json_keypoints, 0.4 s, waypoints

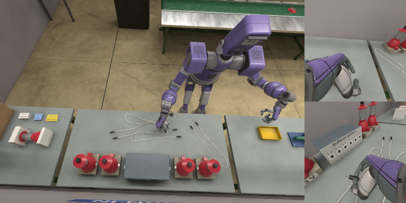R 455 -358 81, 41 48 -78, 45 -85 -28, 1, tips 18 34 106, 19 56 108, 7 45 65, -10 42 58. L 341 369 173, -8 -60 -79, -94 -21 25, 11, tips 17 -28 106, 17 -65 108, 6 -43 75, -10 -40 66. Base. Camera 832 -479 1254, -48 1 -88, -4 100 3
{"right": {"points": [405.5, -414.9, 174.3, 450.3, -348.8, 84.2, 459.9, -366.8, 78.3], "thumb": [17.7, 34.1, 106.3], "index": [18.9, 56.1, 108.3], "middle": [6.5, 44.7, 64.6], "ring": [-9.9, 42.2, 57.6]}, "left": {"points": [350.2, 441.6, 268.3, 326.4, 365.8, 177.1, 355.7, 372.4, 169.2], "thumb": [17.4, -28.2, 106.3], "index": [17.4, -65.5, 107.8], "middle": [6.2, -43.2, 74.6], "ring": [-10.1, -40.3, 66.1]}, "base": [0.0, 0.0, 0.000]}

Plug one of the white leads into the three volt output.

{"right": {"points": [487.9, -398.6, 150.9, 550.5, -352.7, 58.8, 550.1, -371.3, 51.5], "thumb": [18.3, 37.3, 105.1], "index": [18.9, 51.1, 105.3], "middle": [6.5, 44.7, 64.7], "ring": [-9.9, 41.9, 57.6]}, "left": {"points": [350.4, 442.0, 268.2, 326.5, 366.1, 177.0, 356.0, 372.7, 169.1], "thumb": [17.3, -27.8, 106.4], "index": [17.6, -65.4, 107.2], "middle": [6.1, -43.2, 74.6], "ring": [-10.1, -40.4, 66.4]}}
